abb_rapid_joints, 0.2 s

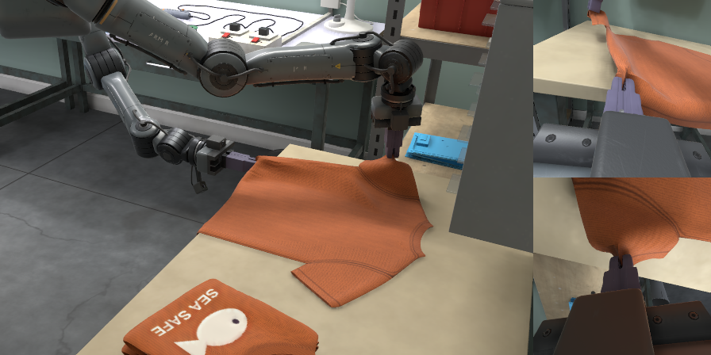R joints 52 8 11 48 39 -97 55, 672 -408 829, 13 11 -99, -95 30 -9, 4. L joints 15 -6 -81 68 36 4 19, 402 -275 760, 72 -69 0, -69 -72 0, 3. Torso joints 340. Base. Camera 25 -1396 1366, 30 83 -47, 95 -32 4
T_ROB_R: MoveAbsJ [52.3,8.4,10.7,48.3,39.3,-96.8,54.8], vmax, fine, tool0;
T_ROB_R: g_MoveTo 3.6;
T_ROB_L: MoveAbsJ [14.6,-5.7,-80.9,67.9,35.7,3.6,19.2], vmax, fine, tool0;
T_ROB_L: g_MoveTo 3.0;
Set_torso [340.3];
Set_base [0.0,0.0,0.0];

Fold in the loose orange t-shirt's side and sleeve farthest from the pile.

T_ROB_R: MoveAbsJ [49.6,9.3,12.0,55.5,42.4,-100.7,54.1], vmax, fine, tool0;
T_ROB_R: g_MoveTo 2.6;
T_ROB_L: MoveAbsJ [14.6,-5.7,-81.3,68.7,35.8,3.3,18.6], vmax, fine, tool0;
T_ROB_L: g_MoveTo 2.5;
